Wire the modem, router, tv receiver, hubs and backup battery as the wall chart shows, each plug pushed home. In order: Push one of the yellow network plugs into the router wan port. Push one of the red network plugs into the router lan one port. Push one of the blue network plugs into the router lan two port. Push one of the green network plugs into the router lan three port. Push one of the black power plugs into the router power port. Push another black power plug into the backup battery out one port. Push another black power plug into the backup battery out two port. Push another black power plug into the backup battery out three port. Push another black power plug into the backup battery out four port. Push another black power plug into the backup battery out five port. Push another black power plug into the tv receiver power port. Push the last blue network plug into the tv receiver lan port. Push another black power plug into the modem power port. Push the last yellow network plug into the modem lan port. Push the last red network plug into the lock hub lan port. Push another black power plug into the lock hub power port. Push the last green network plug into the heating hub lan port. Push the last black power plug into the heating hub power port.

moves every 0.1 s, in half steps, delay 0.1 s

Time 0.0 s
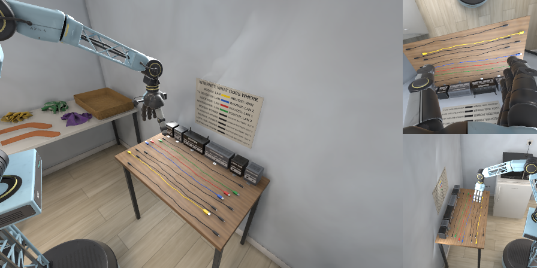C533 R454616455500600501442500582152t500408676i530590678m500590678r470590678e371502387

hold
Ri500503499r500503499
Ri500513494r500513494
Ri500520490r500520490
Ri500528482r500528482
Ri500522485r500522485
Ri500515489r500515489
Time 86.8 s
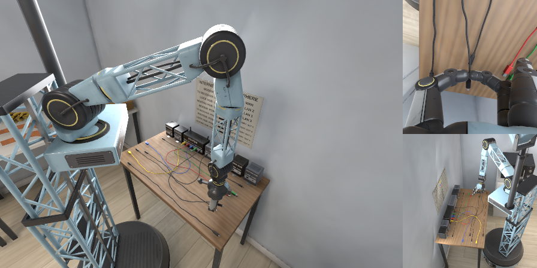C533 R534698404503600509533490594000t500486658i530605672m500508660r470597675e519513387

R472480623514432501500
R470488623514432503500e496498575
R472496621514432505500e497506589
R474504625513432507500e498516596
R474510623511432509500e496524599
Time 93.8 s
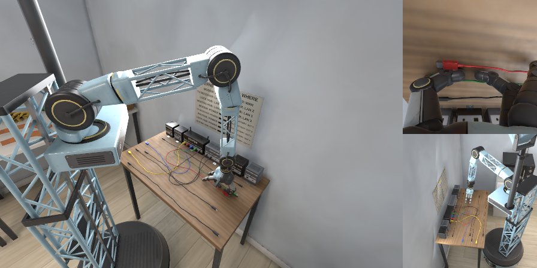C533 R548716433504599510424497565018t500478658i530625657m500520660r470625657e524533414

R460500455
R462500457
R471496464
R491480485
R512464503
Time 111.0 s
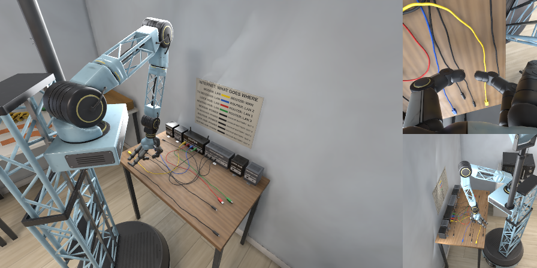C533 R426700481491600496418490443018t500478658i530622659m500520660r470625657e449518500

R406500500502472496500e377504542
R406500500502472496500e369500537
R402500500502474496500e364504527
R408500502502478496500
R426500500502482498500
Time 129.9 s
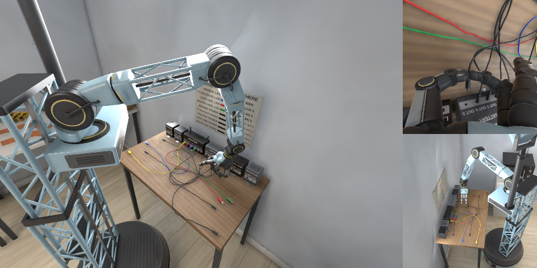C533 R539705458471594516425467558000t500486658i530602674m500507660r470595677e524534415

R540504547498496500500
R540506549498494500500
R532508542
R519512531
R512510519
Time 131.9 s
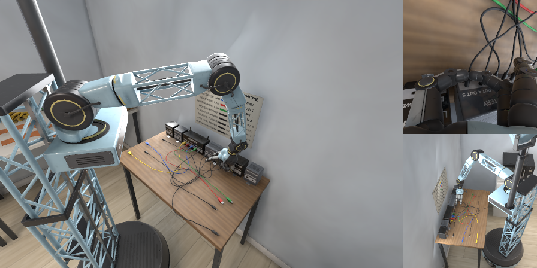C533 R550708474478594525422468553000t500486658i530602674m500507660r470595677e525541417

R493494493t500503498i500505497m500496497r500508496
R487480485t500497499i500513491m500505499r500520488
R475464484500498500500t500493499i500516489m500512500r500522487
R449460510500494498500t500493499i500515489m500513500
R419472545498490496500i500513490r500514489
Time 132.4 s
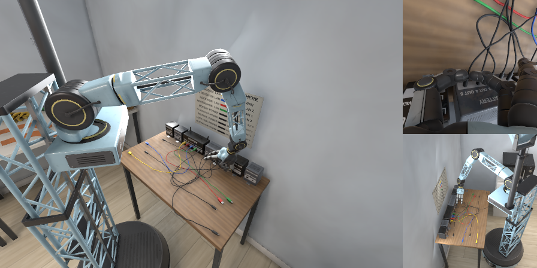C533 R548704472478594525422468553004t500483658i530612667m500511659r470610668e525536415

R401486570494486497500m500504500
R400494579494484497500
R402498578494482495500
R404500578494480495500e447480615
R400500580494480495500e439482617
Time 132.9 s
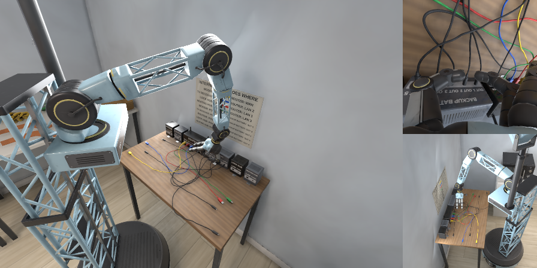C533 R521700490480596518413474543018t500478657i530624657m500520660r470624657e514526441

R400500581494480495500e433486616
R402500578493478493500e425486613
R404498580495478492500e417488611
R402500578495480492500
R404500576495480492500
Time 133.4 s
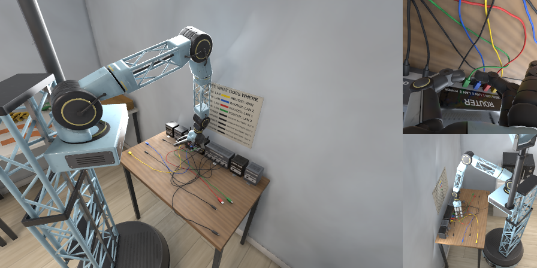C533 R495700511483598509405481526018t500478658i530624657m500520660r470624657e494523470

R404500574495478492500
R402498576495478492500
R400500577495480492500
R398500577497480492500
R400500577497482492500e376504575
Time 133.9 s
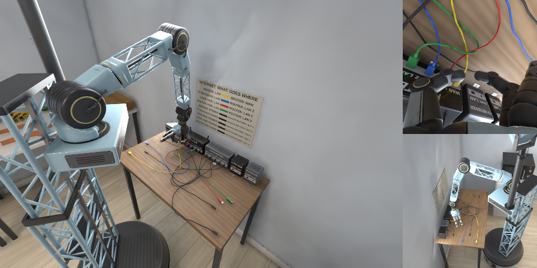C533 R472700529487599503401487510018t500478658i530624657m500520660r470624657e472523489

R402500574497482492500e375506567
R406500576499484492500
R417500569500486494500
R436500555500490496500
R457498542500494496500
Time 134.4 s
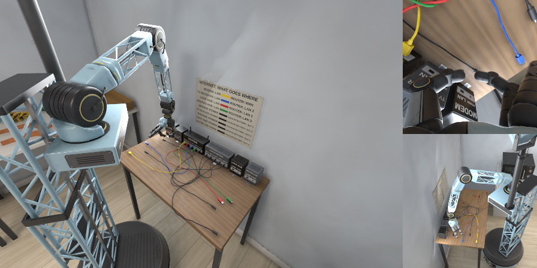C533 R447701549493600500400493495018t500478658i530624657m500520660r470624657e443525504

R478498522
hold
R500500498
hold
R500500500
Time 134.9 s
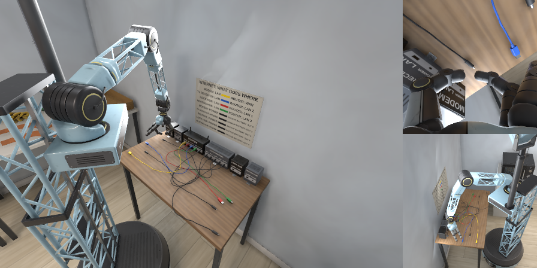C533 R441701554495600499400495492018t500478658i530624657m500520660r470624657e436526507

hold
hold
R505518494500496500500t500499500m500501500
R511538489500490498500t500495500m500505500
R513554489500488498500t500494500m500506500
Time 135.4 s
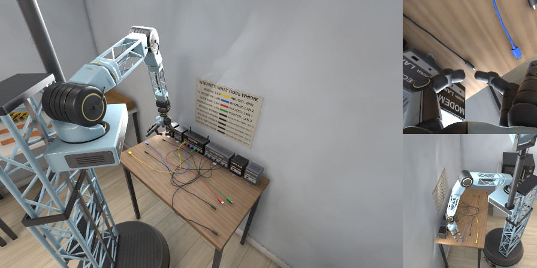C533 R442703554495600499401495490018t500478657i530624657m500520660r470624657e436527507

R509556493502488498500
R505548494
R502532498
R500514500
hold
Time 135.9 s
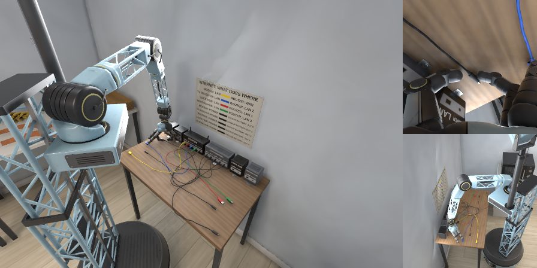C533 R443715552497600499401496484029t500473657i530624657m500526660r470624657e439538510

hold
Rt500503500m500499500
Rt500506500m500495500
hold
Rm500495500
Rm500495500
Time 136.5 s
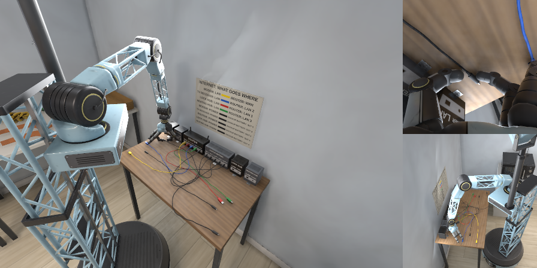C533 R443715552497600499401497484021t500477657i530624657m500522660r470624657e439538510

Rt500502500m500495500
Rt500502500m500495500
Rt500503500m500495500
Rt500504500m500495500
Rt500504500m500495500
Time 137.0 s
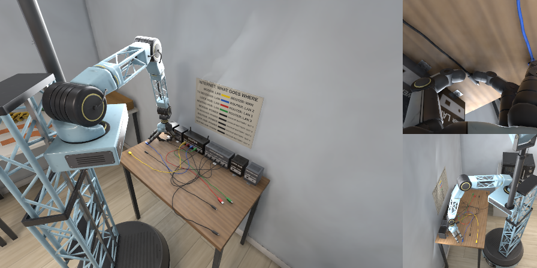C533 R443715552497600499401497484011t500480658i530624657m500515660r470624657e439538510

Rt500504500m500495500
Rt500504500m500495500
Rt500504500m500495500
Rt500505500m500501500
Rt500505500
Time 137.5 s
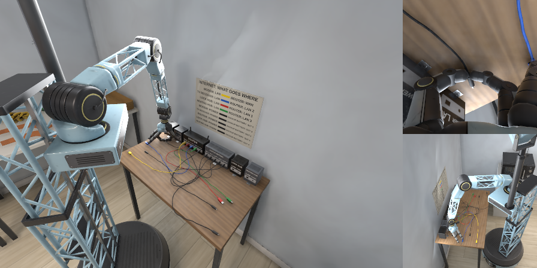C533 R443715552497600499401497484000t500485658i530624657m500509660r470624657e439538510

Rt500500499m500498499
Rt500501498i500498502m500493497r500497503
Ri500494505r500493506
Rt500501499i500493506m500495498r500493506
Ri500492506r500492506
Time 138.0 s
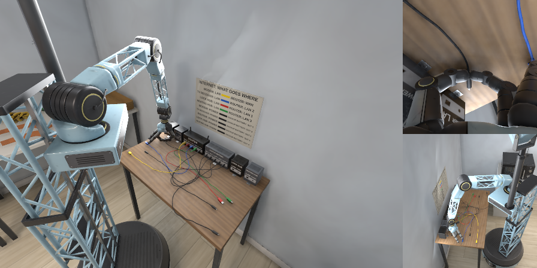C533 R443715552497600499401496484000t500486658i530622659m500508660r470621661e439538510

R500496500i500492506m500495497r500492506
R500482500t500503498i500492506m500494497r500492506
R500468498500508500500i500492505r500492505
R501460494498524502500i500492505r500492505
R503460488496540502500i500492505m500494497r500492505e493464493
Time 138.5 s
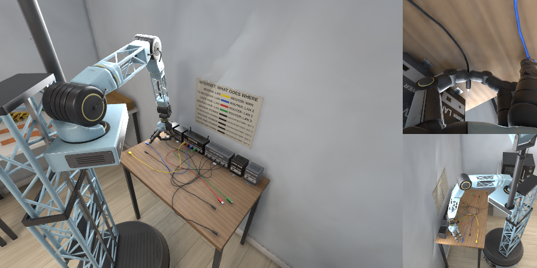C533 R443711552496600500401496488000t500486658i530610668m500508660r470609669e439533508

R506462479494554504500t500504498i500492505m500493496r500492505e497464490
R508466471497562506500i500492505m500492496r500492504e509466487
R511476459497566508500i500493503r500495502
R510488457497564508500i500496502r500497501
R511500459497552506500i500497501r500496502
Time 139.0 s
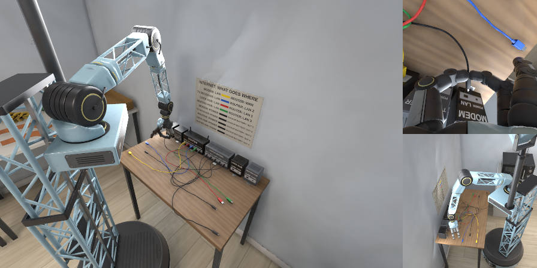C533 R445703546491600499406492534000t500486658i530600674m500507660r470598675e440526506

R509508463498538504500t500505497i500497501
R509512465498520502500
R505514469500508502500
R503508482
hold
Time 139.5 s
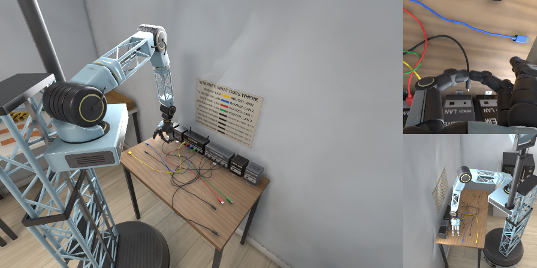C533 R447705536488599501422490561000t500486658i530595676m500507660r470595677e449525503

hold
hold
hold
hold
hold
R515500515
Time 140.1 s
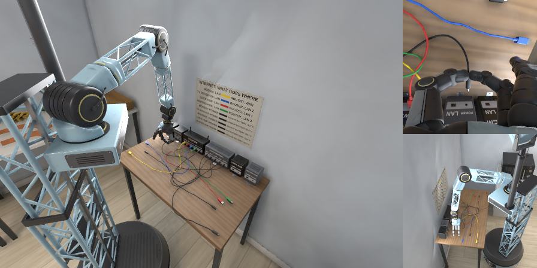C533 R447705536488599501421489561000t500486658i530595676m500507660r470595677e449525502

R531502532498498500500
R540504545
R540508547500498500500
R533510539500498500500
R524510528
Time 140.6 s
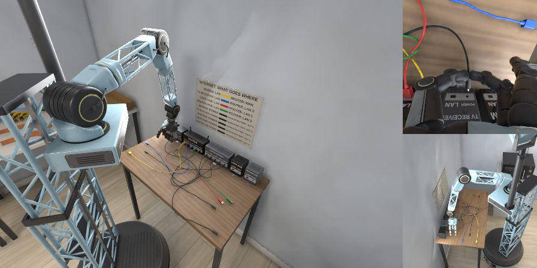C533 R455706545487599500421490560000t500486658i530595676m500507660r470595677e450531504

R513510517
R507510509
R504504506
R504500506502500498500
R502496506508498495500
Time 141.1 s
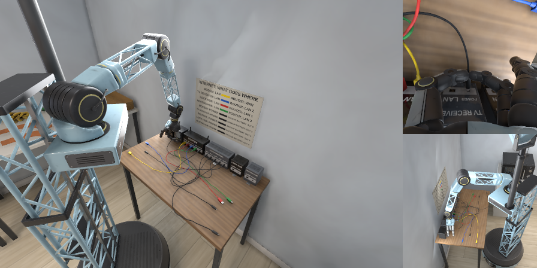C533 R458708549487599500420490560000t500486658i530595676m500507660r470595677e450534505

R503494508513496491500
R505492510515496489500
R505494510515496489500
R507494511
R511496511
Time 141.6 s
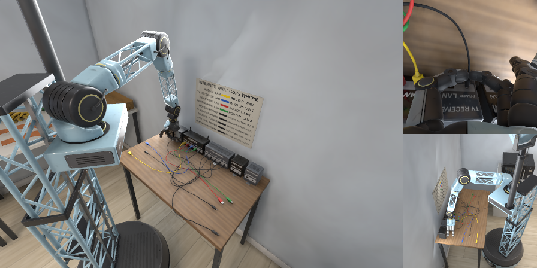C533 R458708550495599510418490556000t500486658i530595676m500507660r470595677e450531504

R513496513
R513496515
hold
hold
hold
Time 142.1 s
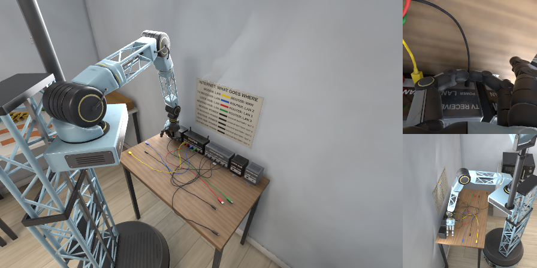C533 R459708551495599510418490556000t500486658i530595676m500507660r470595677e450531504

R500496500t500505497i500503499m500493496r500503498
R493494493t500500498i500514493m500501498r500514492
R487482485t500495499i500522487m500509499r500517491
R480470478500498500500t500493500m500512500r500522486
R470466480500488500500t500493500i500516489m500511501r500518487
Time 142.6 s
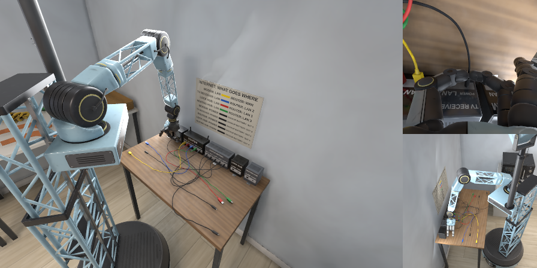C533 R458705549495599511418490556004t500484657i530610668m500511659r470608669e450527503

R458476483498476500500i500511491r500513489
R445484487498458500500t500498500
R435488485496444500500i500504496r500504497e466486507
R431494486496436498500
R431498490496434498500
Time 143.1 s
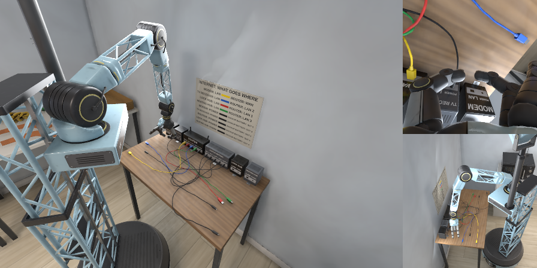C533 R444700545492599507404491525018t500478658i530624657m500520660r470625656e443521503

R435500493496434498500
R437500491496434498500
R435500491498432496500
R433500491498432496500
R431500492498436496500
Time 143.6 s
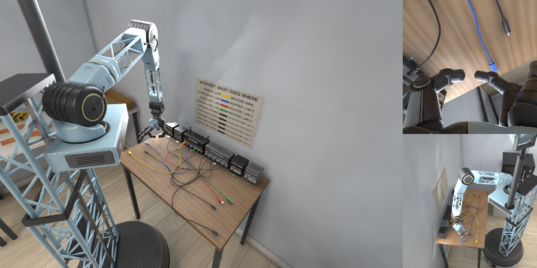C533 R428700543493600500405493469018t500478658i530625657m500520660r470625657e434521506

R431502492498440498500
R441502493500452498500
R455500494500468498500
R474498496500484498500
hold
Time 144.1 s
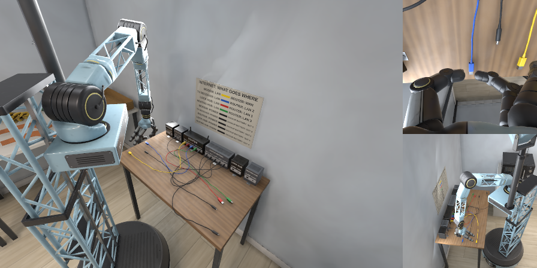C533 R411701540497600496432495427018t500478658i530625657m500520660r470625657e421521508

R500500500
hold
hold
hold
R505518494498500502500
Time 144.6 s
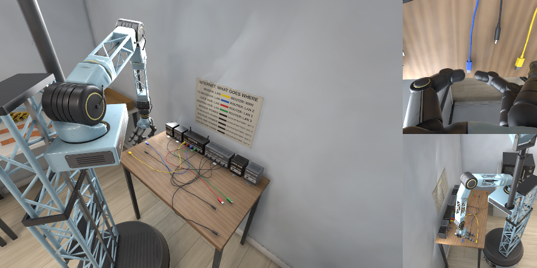C533 R411701540497600496432495427018t500478658i530625657m500520660r470625657e420521508

R511540487e513534511
R513556485498502502500e511550515
R509558489498502502500e511554515
R505548492
R504532498
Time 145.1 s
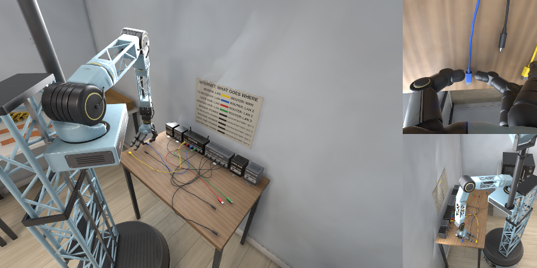C533 R413712538495600494431493428018t500478658i530625657m500520660r470625657e423530511

R500516498
hold
hold
Rt500502500m500498500
Rt500506500m500495500
Rm500495500
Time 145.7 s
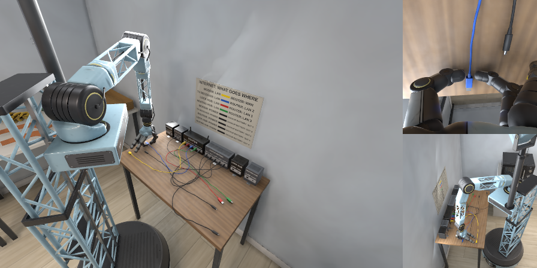C533 R413715538495600495431493428015t500480658i530625657m500518660r470625657e424534512

Rm500495500
Rt500504500m500495500
Rt500503500m500495500
Rt500504500m500495500
Rt500504500m500495500
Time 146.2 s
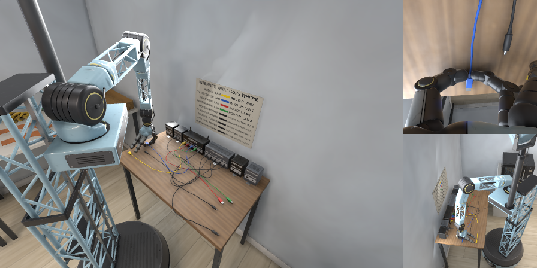C533 R413715538495600495431493428003t500485658i530625657m500512660r470625657e424534512

Rt500504500
Rt500500499i500499501m500498499
Rt500503497i500496504m500494496r500496503
Ri500493506m500493496r500493506
Ri500492506r500492507
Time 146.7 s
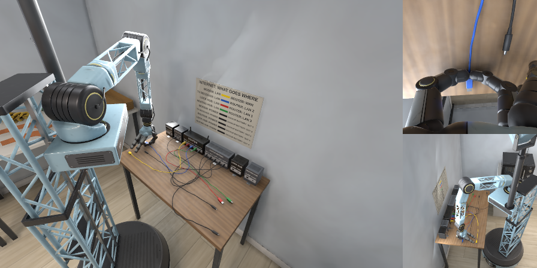C533 R413715538495600495431493428000t500487658i530623658m500509660r470623659e424534512

Rt500502499i500492506m500496498r500492506
Ri500492506r500493505
Rr500497502
Ri500493504r500496503
R500496500i500495503r500495503
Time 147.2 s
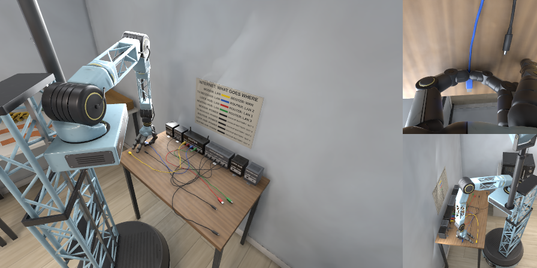C533 R413715538495600495431493428000t500487658i530612667m500509660r470613666e424534512

R500482500500502500500
R502466500500506500500
R510452497500520500500
R520446494498536500500
R542450493496552500500t500503499m500495498r500499501
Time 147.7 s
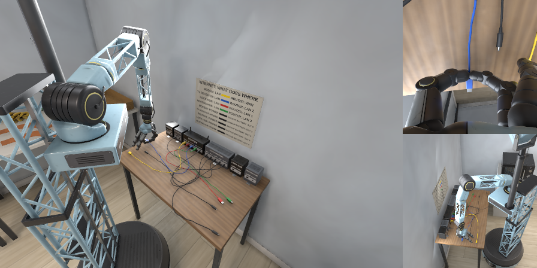C533 R415706537495600495422493438000t500487658i530607669m500509660r470608669e425526509

R559460489496562500500i500498502m500495497r500497502
R569474488496566500500t500504498i500495503m500494497r500494503
R571484484496568500500i500492504m500493496r500494503
R571492486496568500500m500492496r500493503
R571498486496566502500t500505497i500493503m500492495r500494503e547502486
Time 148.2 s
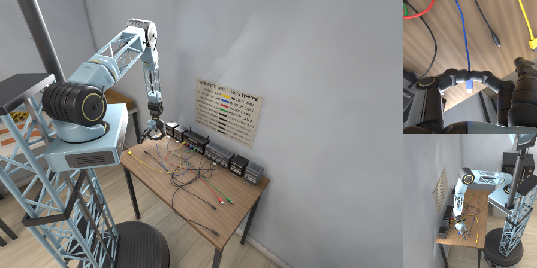C533 R431700535492600496401491488000t500487658i530602673m500508660r470602672e435520505

R569508486496566502500i500495503r500494503e553508486
R569516488496566502500e559516485
R573524490496564502500e559524487
R572528496498560502500e557528487
R561524509500546502500e545528490
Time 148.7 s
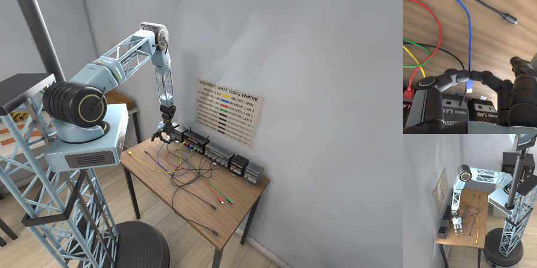C533 R450703532488599498412490547000t500487658i530596676m500508660r470596676e449523501

R550516520500528502500
R539508529500514500500
R528506528
R517504517t500503498i500499500m500494497r500499501
Rt500502499i500503498m500496498r500502499
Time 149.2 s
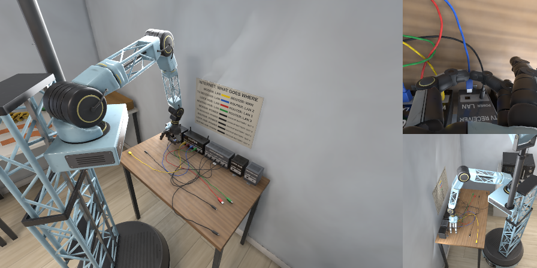C533 R461707538487599500423489563000t500487658i530595676m500508660r470596676e456529501

Ri500507496r500506497
Ri500509495r500508496
Ri500508496r500508496
hold
Ri500504498r500504498
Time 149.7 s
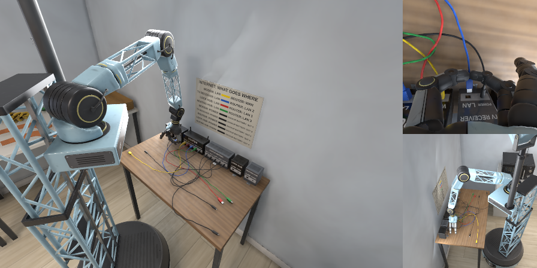C533 R461707538487599501423489563000t500487658i530605671m500508660r470604672e456529501

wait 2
R511500513504502502500
R522502522506504501500
R522504518504504502500
R509506511
R501502510
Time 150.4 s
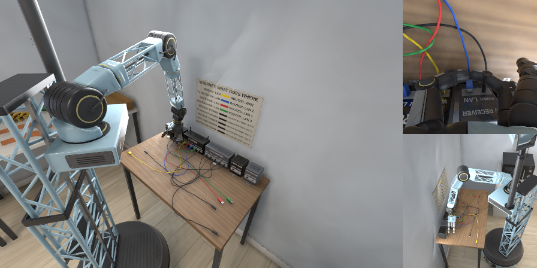C533 R465708541486599504425487564000t500487658i530606670m500508660r470607670e460531500

R499496508r500500499
R500494506504498502500
R502496506508496501500t500503498i500499501m500495497r500499501
R504498506505496494500t500504498i500496502m500494497r500496502
R504498506501494486500i500493504m500493496r500493504
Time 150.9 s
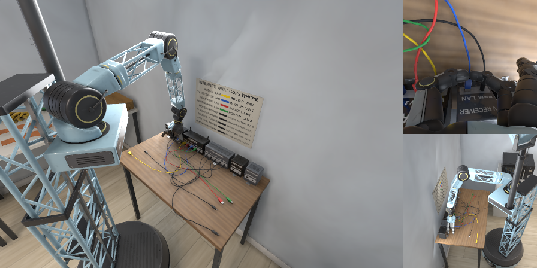C533 R464708543485599506424485563000t500487658i530607670m500508660r470606670e462531498

R503498510505492488500t500505497i500493504
R504500506511490493500i500493504m500492495r500493503
R510500503516492501500i500494503r500495503
R509498507517494507500r500496502
R509498511513496507500r500497501
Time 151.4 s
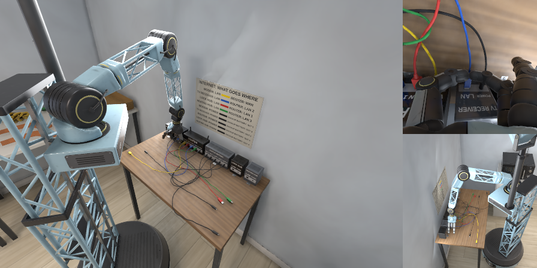C533 R465708544491599512419486557000t500487659i530597675m500508660r470597675e462530498

R513498513508498505500
R511496515
R511498517
hold
hold
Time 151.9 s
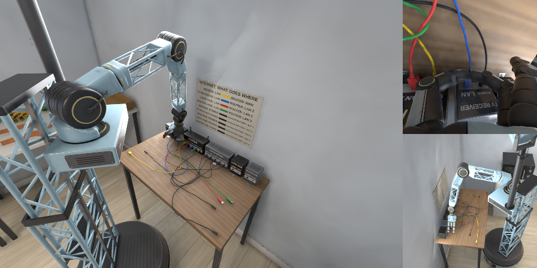C533 R466708545487598517419479555000t500486659i530595676m500508660r470594676e472531492

R500498502
R493494493t500503497i500507496m500497497r500508497
R487482483t500496499i500517491m500505499r500519490
R480468472500498500500t500492499i500522486m500511500r500524486
R469466466498486500500t500492499i500520486m500512501r500522485
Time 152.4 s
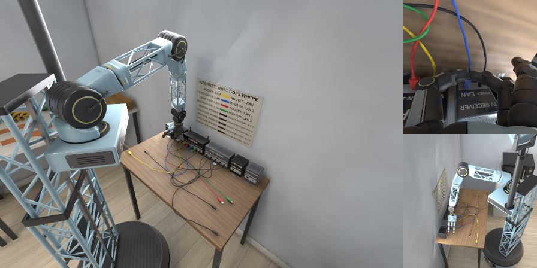C533 R464705543487598518419479555001t500485658i530606671m500509659r470606671e472527491

R459474465496472498500t500494500i500513490r500515489
R441484463496454496500i500509493
R430488460494438497500i500505496
R426494456494430495500
R430498460493430493500
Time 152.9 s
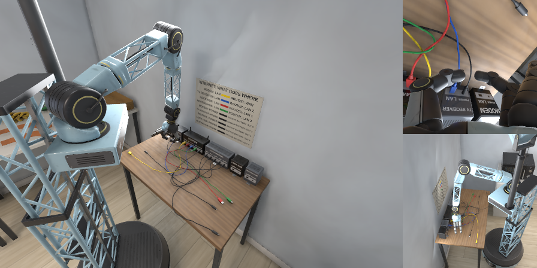C533 R450700532484598509404483521018t500478657i530624657m500520660r470623658e464520493

R431500464495430492500r500502498e423488537
R431502464495428492500
R431502462497428492500
R429502462499430492500
R424500460499432492500
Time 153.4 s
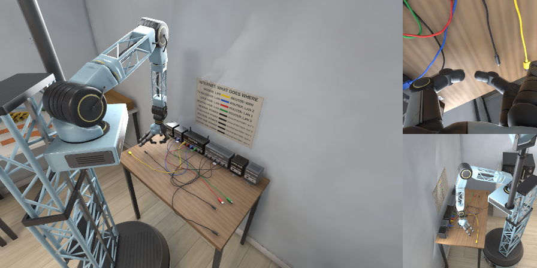C533 R434700523489599499408489463018t500478658i530624657m500520660r470623659e448518500

R424500460499436492500
R437500467501450494500
R454500474502468496500
R477500484500484498500
R492500495
